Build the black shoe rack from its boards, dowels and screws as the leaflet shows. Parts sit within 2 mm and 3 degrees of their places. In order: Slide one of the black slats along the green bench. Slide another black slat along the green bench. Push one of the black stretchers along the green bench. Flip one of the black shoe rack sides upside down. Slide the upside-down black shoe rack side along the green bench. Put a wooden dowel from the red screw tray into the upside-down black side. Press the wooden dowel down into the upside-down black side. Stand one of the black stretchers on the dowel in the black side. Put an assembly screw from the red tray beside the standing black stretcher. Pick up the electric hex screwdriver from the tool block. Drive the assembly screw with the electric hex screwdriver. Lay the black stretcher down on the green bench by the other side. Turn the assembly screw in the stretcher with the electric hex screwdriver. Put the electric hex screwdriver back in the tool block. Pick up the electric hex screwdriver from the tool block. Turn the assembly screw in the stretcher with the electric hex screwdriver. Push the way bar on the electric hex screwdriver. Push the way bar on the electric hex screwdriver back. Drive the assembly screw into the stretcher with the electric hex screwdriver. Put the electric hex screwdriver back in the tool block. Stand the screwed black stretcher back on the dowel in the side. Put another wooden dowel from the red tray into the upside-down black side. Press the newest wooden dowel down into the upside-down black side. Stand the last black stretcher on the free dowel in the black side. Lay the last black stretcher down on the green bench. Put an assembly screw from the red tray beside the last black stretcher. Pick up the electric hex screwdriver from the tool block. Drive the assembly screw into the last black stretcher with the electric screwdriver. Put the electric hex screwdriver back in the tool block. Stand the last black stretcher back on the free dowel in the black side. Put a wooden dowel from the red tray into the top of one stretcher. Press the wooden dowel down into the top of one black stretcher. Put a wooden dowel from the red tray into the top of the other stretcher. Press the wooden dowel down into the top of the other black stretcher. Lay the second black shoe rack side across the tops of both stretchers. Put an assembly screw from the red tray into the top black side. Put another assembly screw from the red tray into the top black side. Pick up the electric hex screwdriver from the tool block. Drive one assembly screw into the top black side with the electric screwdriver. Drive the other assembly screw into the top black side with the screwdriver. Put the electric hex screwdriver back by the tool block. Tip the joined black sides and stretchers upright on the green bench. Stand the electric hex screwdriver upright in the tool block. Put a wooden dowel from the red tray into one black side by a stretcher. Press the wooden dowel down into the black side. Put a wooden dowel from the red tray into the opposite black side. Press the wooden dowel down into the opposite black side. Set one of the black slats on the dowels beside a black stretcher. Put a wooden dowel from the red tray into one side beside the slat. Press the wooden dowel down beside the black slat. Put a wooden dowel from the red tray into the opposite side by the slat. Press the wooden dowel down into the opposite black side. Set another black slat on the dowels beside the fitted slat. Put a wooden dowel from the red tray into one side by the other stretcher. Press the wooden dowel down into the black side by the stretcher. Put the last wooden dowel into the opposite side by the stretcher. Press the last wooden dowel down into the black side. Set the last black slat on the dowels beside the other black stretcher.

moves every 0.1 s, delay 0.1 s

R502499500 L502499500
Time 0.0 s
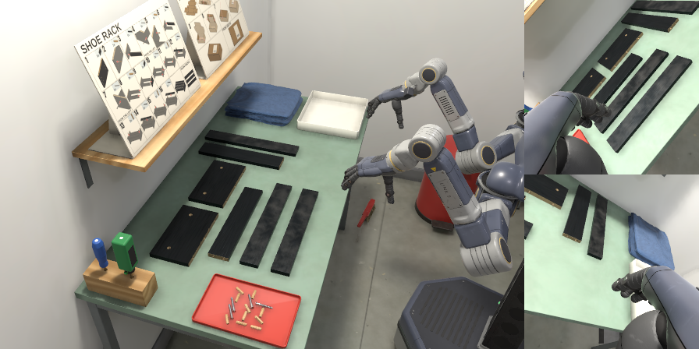C537 R609704586500600500420500560096t515488623i521606624m504606625r487607622l472604602e670708536 L574694481500600500579500439096t515512623i521394624m504394625r487393622l472396602e632699429

R502498500 L502497500
R501494500e500495500 L501493500e500495500
R501488501e500489500 L501488501e500489500
R502483501e500484500 L502483501e500484500
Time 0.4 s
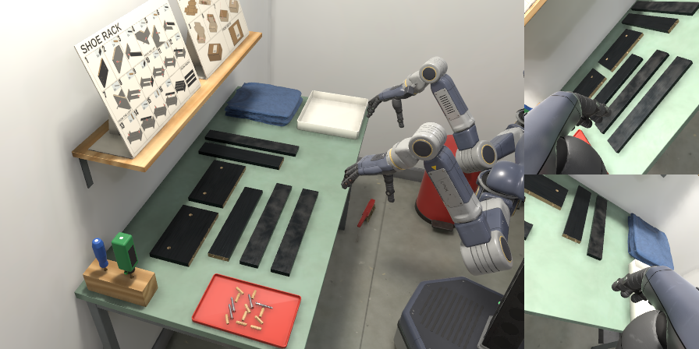C537 R609702586500600500420500560096t515488623i521606624m504606625r487607622l472604602e670707536 L574692481500600500579500439096t515512623i521394624m504394625r487393622l472396602e632698430

R502479500e500480501 L502478500e499481501
R502477500e499479502 L502477500e498480501
R502476501e499478502 L502476500e498479501
R501478501e500479500 L502478500e499479500
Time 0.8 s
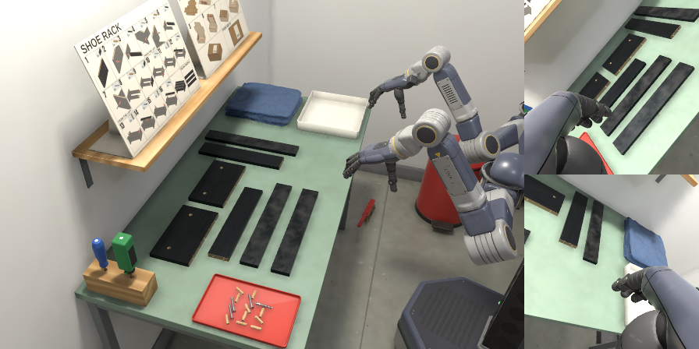C537 R609693586500600500420500560096t515488623i521606624m504606625r487607622l472604602e670698537 L574683481500600500579500439096t515512623i521394624m504394625r487393622l472396602e632689430

R501478500e500478500 L502478500e500479500
R502478500e500479500 L501478500e500479500
R502478500e500479500 L501478500e499479500
R502479500e500479500 L502478501e499480500
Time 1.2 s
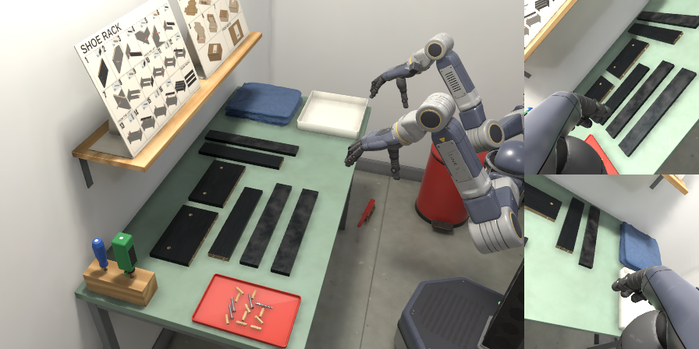C537 R609683586500600500420500560096t515488623i521606624m504606625r487607622l472604602e669688537 L574673481500600500579500439096t515512623i521394624m504394625r487393622l472396602e632679430

R502479500e500479500 L502478501e500480500
R502480500e500481500 L502480500e500481500
R502480500e500481500 L502480500e500481500
R501479500e500480500 L502479500e499481500
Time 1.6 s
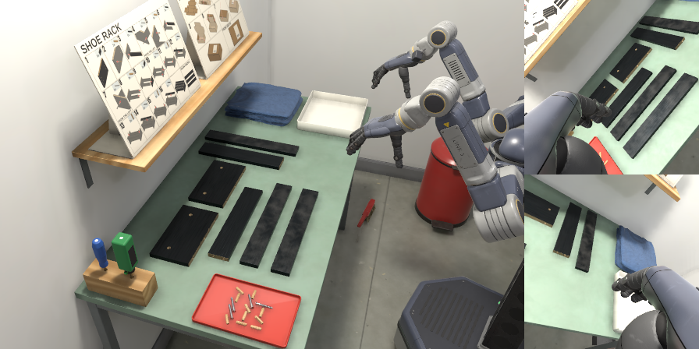C537 R609674586500600500420500560096t515488623i521606624m504606625r487607622l472604602e670679537 L574664481500600500579500439096t515512623i521394624m504394625r487393622l472396602e632670430

R501478501e500479500 L502478500e499480500
R502478501e500479500 L502478501e500479500
R502479500e500480500 L502479501e500480500
R502480500e500480500 L502479500e500481500
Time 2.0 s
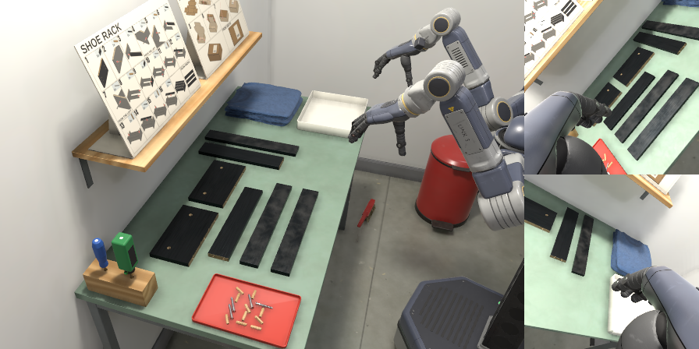C537 R609665586500600500420500560096t515488623i521606624m504606625r487607622l472604602e670670537 L574655481500600500579500439096t515512623i521394624m504394625r487393622l472396602e632661430

R502480500e500481500 L502480500e499481500
R502482500e500482499 L502482500e500482499
R502486501e501485498 L502485500e501485498
R502491500 L501490500e500492499
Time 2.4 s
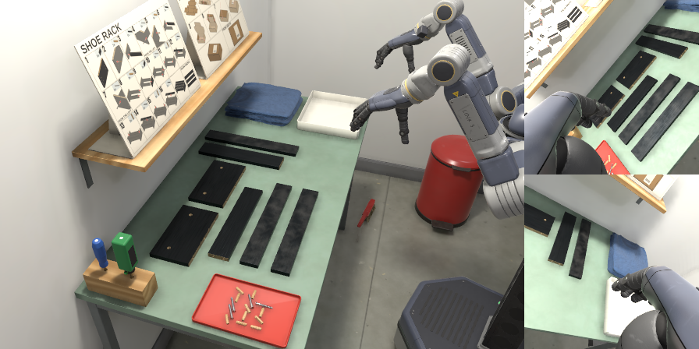C537 R609656586500600500420500560096t515488623i521606624m504606625r487607622l472604602e670661537 L574647481500600500579500439096t515512623i521394624m504394625r487393622l472396602e632652430

Le500497500
hold
hold
R502498501
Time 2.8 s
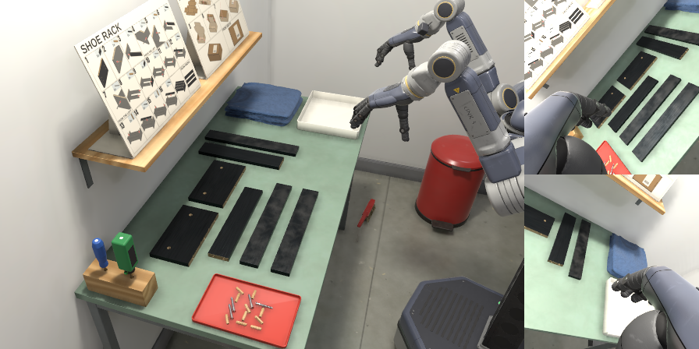C537 R609655586500600500420500560096t515488623i521606624m504606625r487607622l472604602e670659536 L573645481500600500579500439096t515512623i521394624m504394625r487393622l472396602e632650429

hold
hold
Le488510505
Le480518509
Le476519513
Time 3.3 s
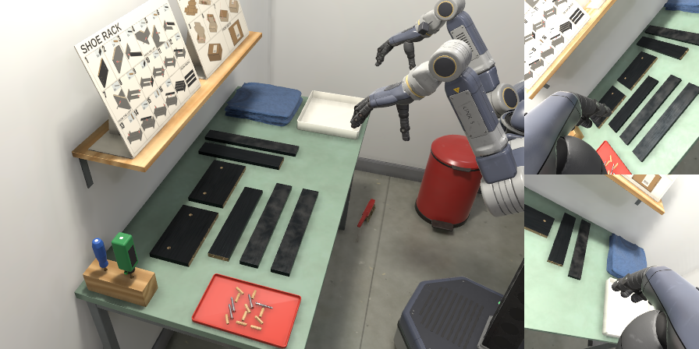C537 R609655586500600500420500560096t515488623i521606624m504606625r487607622l472604602e670659536 L574645481500600500579500439096t515512623i521394624m504394625r487393622l472396602e630652430

Le479516513
hold
L503499500
hold
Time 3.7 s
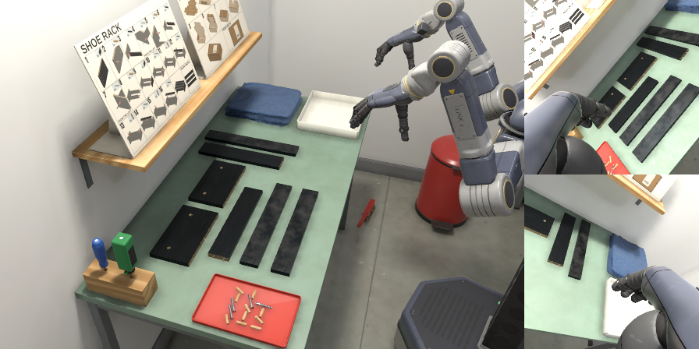C537 R609655586500600500420500560096t515488623i521606624m504606625r487607622l472604602e670659536 L573645481500600500579500439096t515512623i521394624m504394625r487393622l472396602e623658435

hold
hold
hold
Re495507507
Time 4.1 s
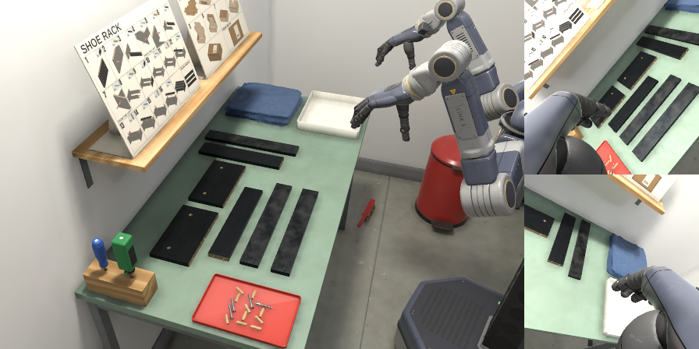C537 R609655586500600500420500560096t515488623i521606624m504606625r487607622l472604602e670659536 L574645481500600500579500439096t515512623i521394624m504394625r487393622l472396602e623658435

Re490514515
Re489515518
hold
hold
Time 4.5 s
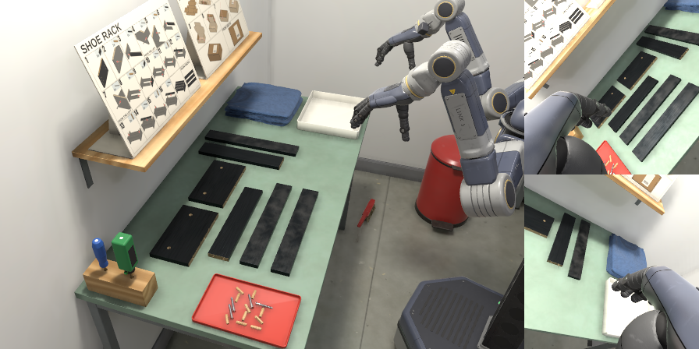C537 R609655587500600500420500561096t515488623i521606624m504606625r487607622l472604602e667664541 L574645481500600500579500439096t515512623i521394624m504394625r487393622l472396602e623658435

hold
hold
B501502501
B505507505
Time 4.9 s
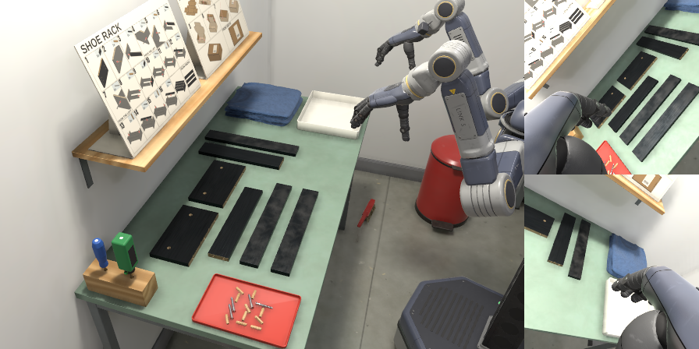C537 R609655586500600500420500560096t515488623i521606624m504606625r487607622l472604602e666664542 L574645481500600500579500439096t515512623i521394624m504394625r487393622l472396602e623658435

B512516511
B518525518
B524534524
B529541528
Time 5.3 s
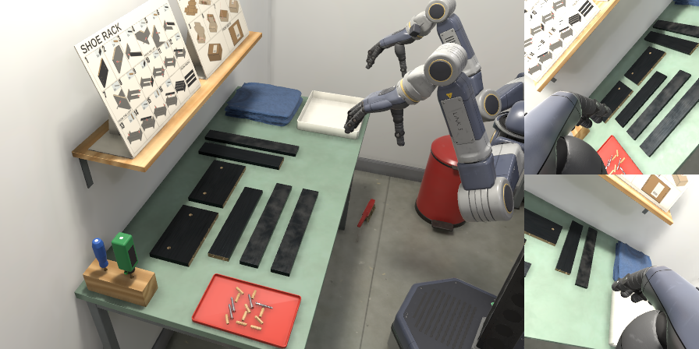C537 R598655579500600500418500557096t515488623i521606624m504606625r487607622l472604602e658664538 L567645473500600500582500443096t515512623i521394624m504394625r487393622l472396602e618658429

B532546532
B534550535
B536553537
B537554537
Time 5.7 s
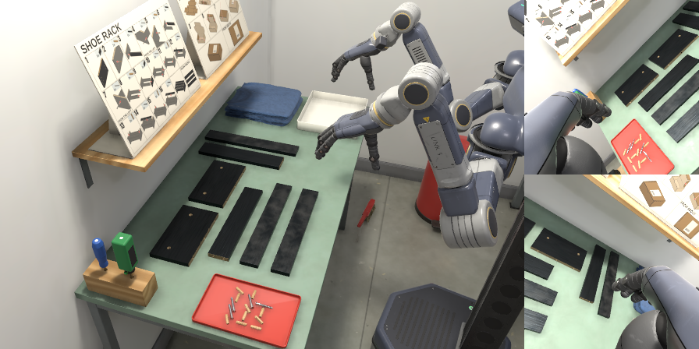C537 R567655558500600500413500548096t515488623i521606624m504606625r487607622l472604602e634664524 L547645449500600500587500451096t515512623i521394624m504394625r487393622l472396602e605658412

B536553537
B535551535
B533547533
B529541529
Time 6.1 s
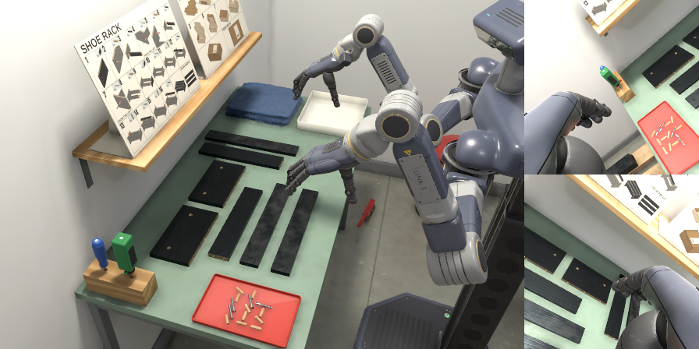C537 R538655532501600500408500538096t515488623i521606624m504606625r487607622l472604602e608664505 L530645421500600500592500461096t515512623i521394624m504394625r487393622l472396602e591658391

B524535525
B520528519
B514519513
B507509507
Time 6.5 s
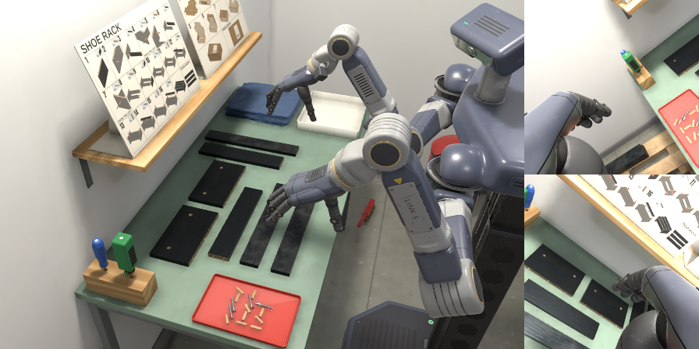C537 R521655513501600500405500532096t515488623i521606624m504606625r487607622l472604602e591664491 L521645402500600500595500468096t515512623i521394624m504394625r487393622l472396602e584657375

hold
hold
hold
hold
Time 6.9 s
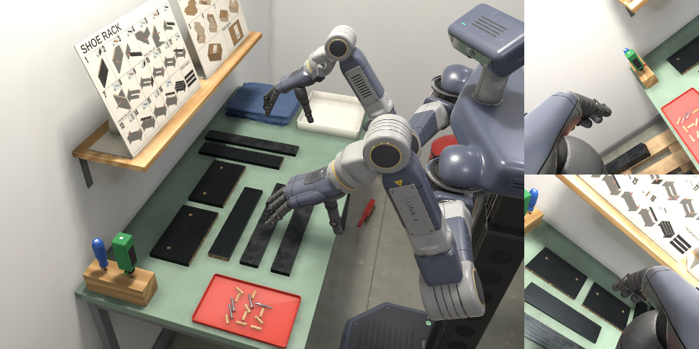C537 R521655513500600500405500531096t515488623i521606624m504606625r487607622l472604602e589664489 L522645402500600500595500468096t515512623i521394624m504394625r487393622l472396602e582657373

hold
hold
hold
hold
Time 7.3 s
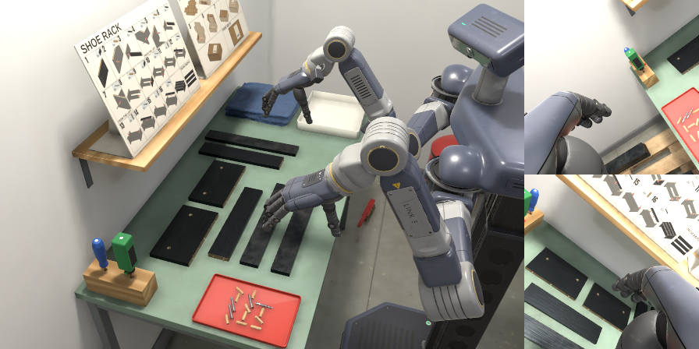C537 R519655512500600500405500531096t515488623i521606624m504606625r487607622l472604602e589664489 L520645401500600500595500468096t515512623i521394624m504394625r487393622l472396602e582658373

R503499502 L503498502
R500500502
R496500506501501502500e495504504
R492501512503502504500e490512510 Le500501500
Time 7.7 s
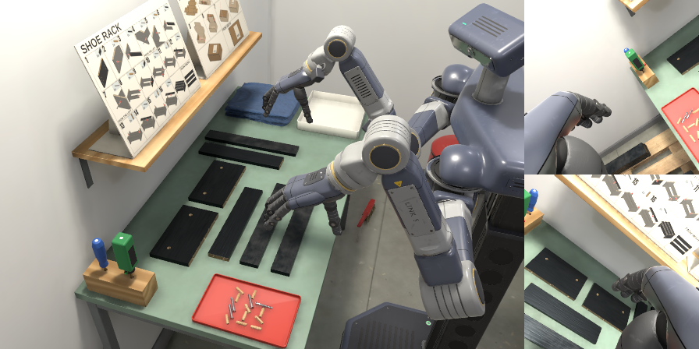C537 R519655513500600500405500531096t515488623i521606624m504606625r487607622l472604602e588664489 L521645401500600500595500468096t515512623i521394624m504394625r487393622l472396602e582658373

R488502518505503506500e486517515
R485503523506503508500e484523520
R483505527507503509500e482527526
R481507529509502510500e481533534
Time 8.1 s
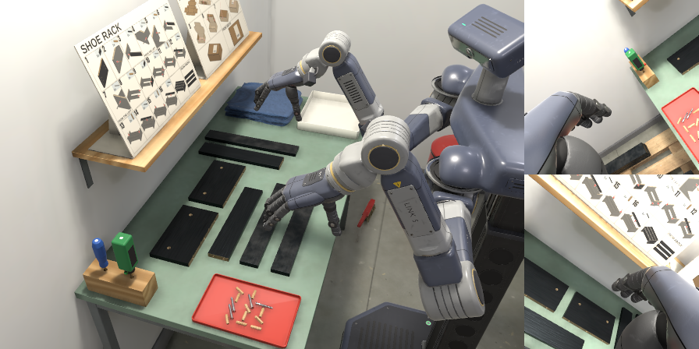C537 R513656521490599509407488535096t515488623i521606624m504606625r487607622l472604602e583671495 L521645401500600500595500468096t515512623i521394624m504394625r487393622l472396602e582657373

R479512530510501509500e482537541
R479519530511499508500e486539546
R481527528511497506500e492542550
R483536525511495504500e498543554
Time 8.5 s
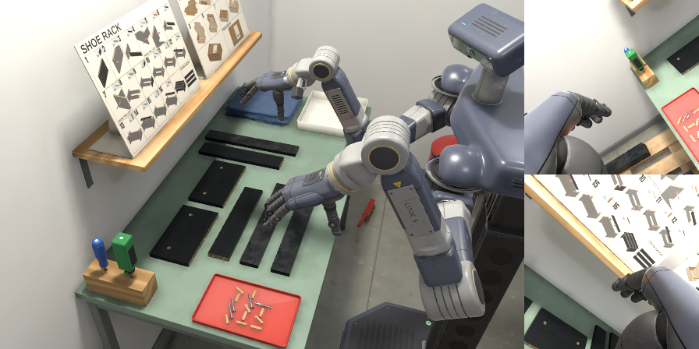C537 R502663534478594525410470531096t515488623i521606624m504606625r487607622l472604602e575687512 L521645401500600500595500468096t515512623i521394624m504394625r487393622l472396602e582658373

R487546522510493501500e505543556
R492555520507492498500e513540555
R497561520502493496500e519536553
R503562522498496495500e522531549
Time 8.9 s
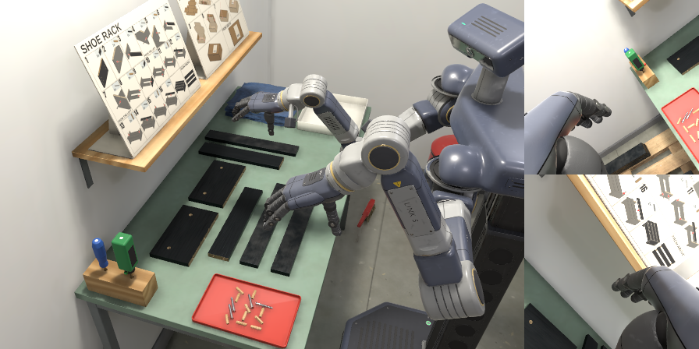C537 R497685544475590535407468518096t515488623i521606624m504606625r487607622l472604602e577705537 L521645401500600500595500468096t515512623i521394624m504394625r487393622l472396602e583658373

R509561523494500494500e524526544
R513558522492502494500e526521539
R517556520490503494500e528518533
R520554516489504493500e528516527
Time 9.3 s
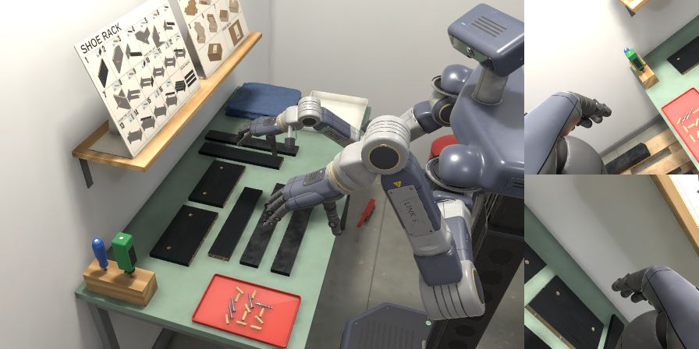C537 R501712553483595527405478520096t515488623i521606624m504606625r487607622l472604602e588717556 L521645401500600500595500468096t515512623i521394624m504394625r487393622l472396602e583658373

R522549511489504493500e526514522
R522544507489503494500e525512518
R521537504489503494500e522510514
R519530502490503495500e518507509
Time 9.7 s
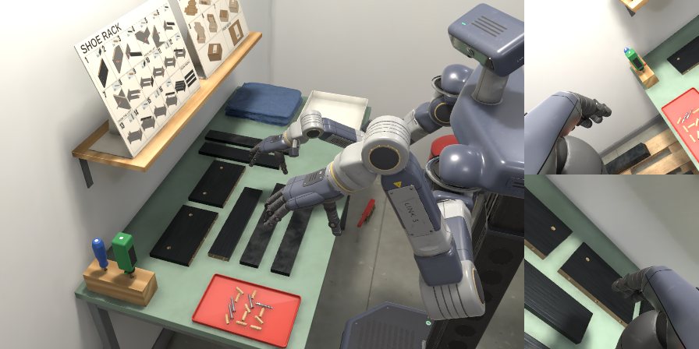C537 R510733557494599511404491528096t515488623i521606624m504606625r487607622l472604602e601724567 L521645401500600500595500468096t515512623i521394624m504394625r487393622l472396602e583658373

R516523500493503496500e514505506
R511516500495502497500e509503504
R507509500497501498500e505502503
hold
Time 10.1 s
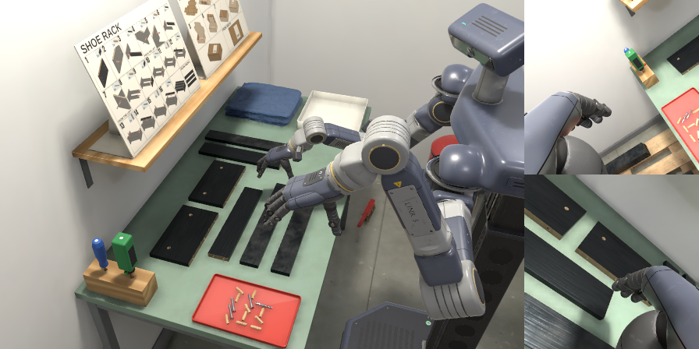C537 R516743556500600501405499532096t515488623i521606624m504606625r487607622l472604602e608727570 L521645401500600500595500468096t515512623i521394624m504394625r487393622l472396602e583658373

R502500500499500500500
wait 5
R502499501
hold
hold
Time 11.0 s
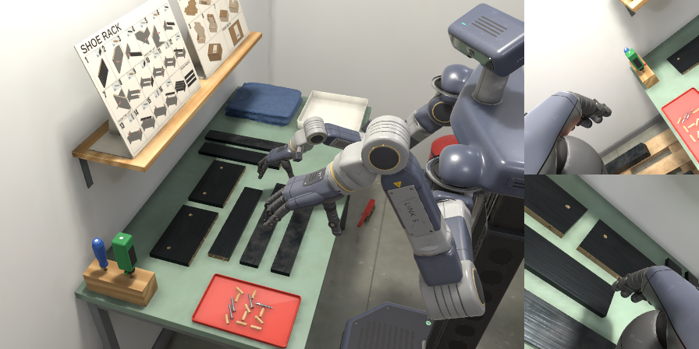C537 R516743556500600500405500532096t515488623i521606624m504606625r487607622l472604602e608727570 L521645401500600500595500468096t515512623i521394624m504394625r487393622l472396602e582658373

hold
R501500501t500507501i500493501m500492500r500493500l500495503 L502508508t500493501i500507501m500508500r500508500l500505503e505503498
R501502501t500512501i500488501m500488500r500488500l500491505 L502518517t500489501i500512501m500512500r500512500l500509505e511505496
R501504501t500508501i500488501m500488500r500488500l500491504 L502528526t500492501i500512501m500512500r500512500l500509504e518507494
R502504500t500505500i500496500m500495500r500495500l500496502 L503535532t500495500i500505500m500505500r500505500l500504502e512513496
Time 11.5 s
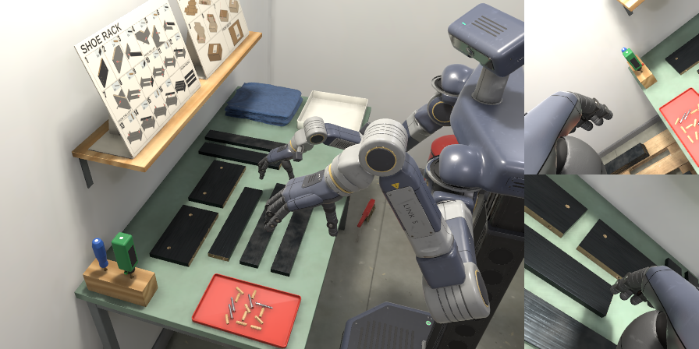C537 R516743556500600500405500532089t515495624i521598626m504599625r488600622l472600605e609727570 L521649404500600500595500468090t515506624i521402626m504401625r488400622l472400605e585659372

R502505500m500499500r500497500l500498501 L503538535t500495501i500502500r500503500l500502501e502521498
R501505501t500516501i500494501m500497500r500498500e501501499 L502539536t501476501i500510501m500505500r500502500e496524501
R500505501t500503500i500498500m500498500l501499500 L502540537t500494501i500502500m500502500e495522502
R501505501t500515500i500493500m500495500l501499500 L503540537t501479499i500511500m500507500
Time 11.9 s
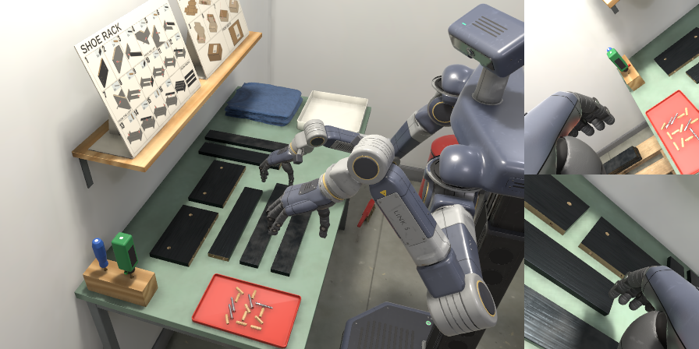C537 R517746556500600500405500532076t515502625i521593626m504594625r488593622l472595607e610728569 L521666419500600500595500468072t515495625i521409626m504407625r488407622l472405607e588666371

R502505501t500494499i500502499m500499500 L503540536t499511499i500495499m500499500
R502504501m500501500 L503540536
R501505500m500502500l499503499 L503539537
R501505500 L503539536e487516508
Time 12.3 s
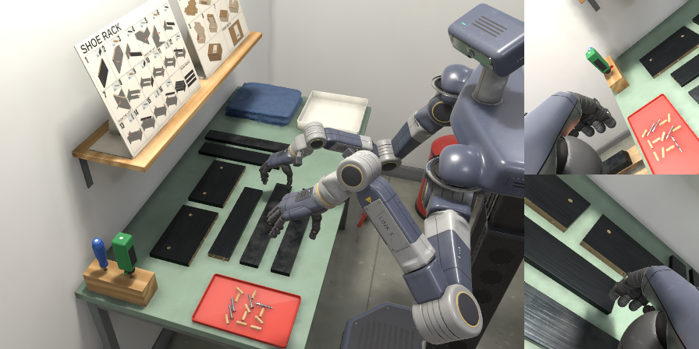C537 R517748556500600500405500532070t515505625i521590625m504591625r488593622l473590609e611729569 L522684435500600500595500468068t515493625i521411626m504409625r488408622l472406607e584676373

R501505500t500499500 L503540536e485517510
R501505501 L503540536e481525515
R501505501 L503539536e480524517
R501505501 L502539537e480520517
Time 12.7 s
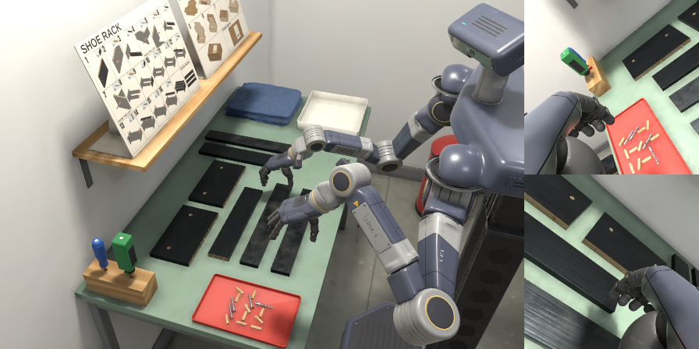C537 R516751556500600500405500532075t515502624i521592625m504592625r488593622l473593608e612729568 L522702451501600500595500468075t515498625i521408625m504408625r488408622l472406607e577685378

R501505501 L502540536e480518519
R502505500 L503540536e481520520
R502504500 L503539536e482520523
R501504500 L502539536e483521525
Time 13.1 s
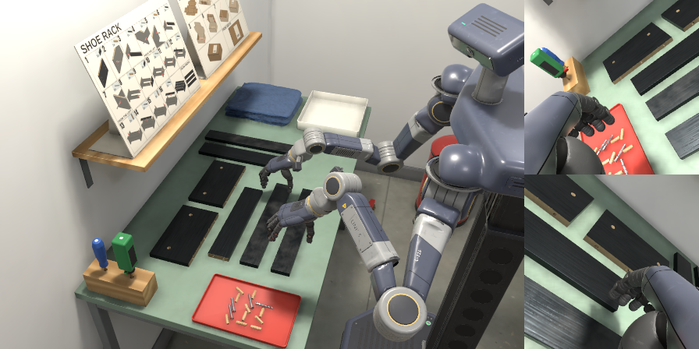C537 R516753556500600500405500532075t515502624i521592625m504592625r488593622l473593608e613730568 L523720467501600500595499468075t515498625i521408625m504408625r488408622l472406607e568693386

R501505501 L502540536e484521527
R501505500 L502540536e486521527
R501504500 L503540536e488520528
R501505500 L503539535
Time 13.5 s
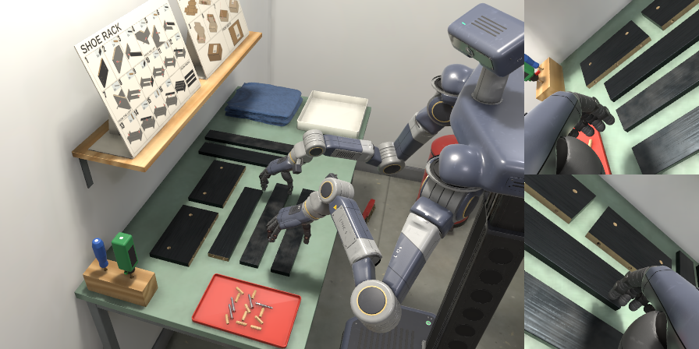C537 R516755556500600500405500532075t515502624i521592625m504592625r488593622l473593608e613731567 L523738483501600500595499468075t515498625i521408625m504408625r488408622l472406607e561702398

R501505500 L502535531
R501504500 L502530527
R501502500 L502522520
R501501500 L501514513
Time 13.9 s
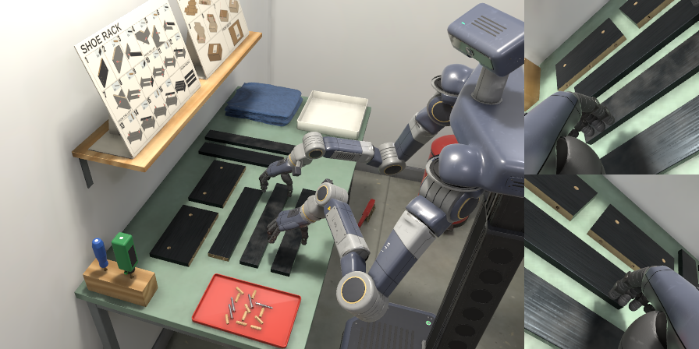C537 R516758556500600500405500532075t515502624i521592625m504592625r488593622l473593608e614731567 L524754497500600500595499468075t515498625i521408625m504408625r488408622l472406607e558710410

L501506506
L501501501
hold
hold
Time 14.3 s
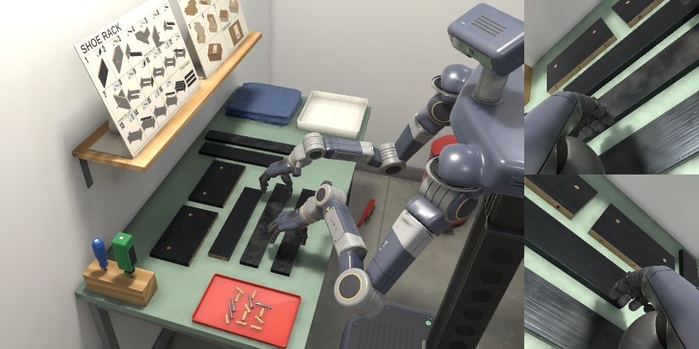C537 R516758556500600500405500532075t515502624i521592625m504592625r488593622l473593608e614731567 L524758500500600500595500468075t515498625i521408625m504408625r488408622l472406607e558713413

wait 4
L501499500
hold
hold
R502507500501500500500 L501507499
R502516500 L501515499500501500500e502502499
R502521500 L501520500e503503499
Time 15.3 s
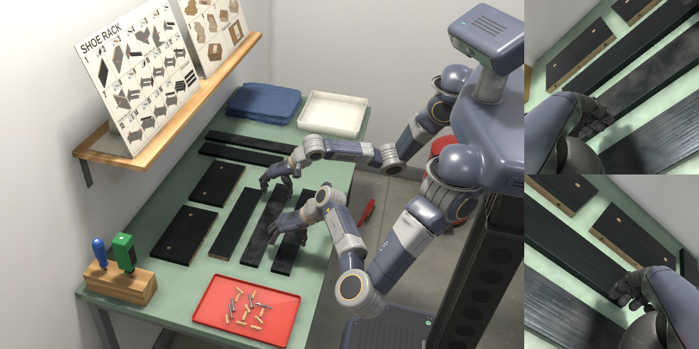C537 R517760556500600500405500532075t515502624i521592625m504592625r488592622l473593608e615731566 L524760500500600500595500468075t515498625i521408625m504408625r488408622l472406607e559713413

R501520500 L500520499500500501500e505504500
R501515500 L501515499
R501508500 L501508500
hold
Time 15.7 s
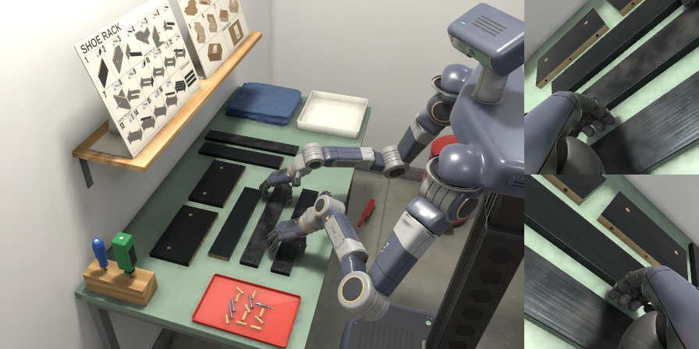C537 R517768556500600501405500532075t515502624i521592625m504592625r488592622l473593608e617733565 L524768500500600500595500468075t515498625i521408625m504408625r488408622l472406607e560714413

L501500500
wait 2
R501501499 L501502500
R501503499 L501504500
hold
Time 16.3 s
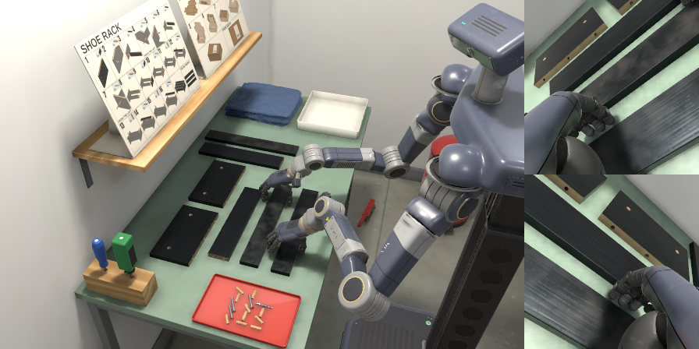C537 R517769556500600501405500532075t515502624i521592625m504592625r488592622l473593608e617733565 L524769500499600500595501468075t515498625i521408625m504408625r488408622l472406607e561715413

hold
hold
R501501500499500499500t500505500i500495500m500496500r500496500l500496501 L501501500500500499500t500498499i500505500m500504500r500504500l501504501
R501500500498500499500t500513500i500487500m500488500r500488500l500488501 L501500500t500490499i500513500m500512500r500512500l501511502
Rt500513500r500488500l500492501 Lt500490500r500512500l500508501
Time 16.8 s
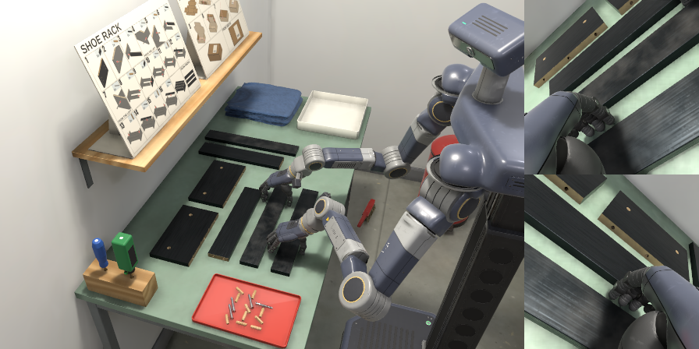C537 R517769556500600500405499532074t515502624i521591625m504592625r488592622l473591608e617733565 L524769500500600500595500468074t515498625i521409625m504408625r488408622l472407608e561715413

Rt500505500i500495500m500489500r500495500l500499499 L501500500t500495500i500505500m500510500r500505500l500506500
Rt500497500i500500501m500495500l499499499 Lt500501500r500504500l500504500
Rt500507500i500496500m500499500r500499500l500496500 Lt501487500i500507500m500501500r500501500l500505500
Rt501523498i500489499m500497500r500497500 Lt502473496i500514498m500504499r500503500l500504500
